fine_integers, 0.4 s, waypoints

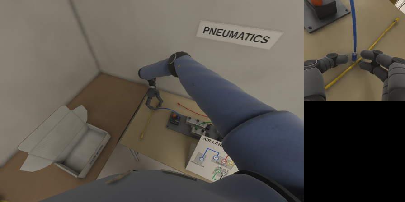R 721 -18 35, -62 -13 -78, -37 92 15, 25, tips 0 -25 158, 15 23 159, -15 23 160. Base. Camera 134 0 923, 60 1 -80, 2 -100 0
72085,-1840,3463,5349,-24019,-124,2529,0,-2475,15831,1517,2316,15949,-1517,2292,15965,0,0,0

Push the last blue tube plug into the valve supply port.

70893,-2262,2063,5303,-23999,-126,2621,0,-2525,15854,1517,2373,15970,-1517,2247,15950,12,-1,1
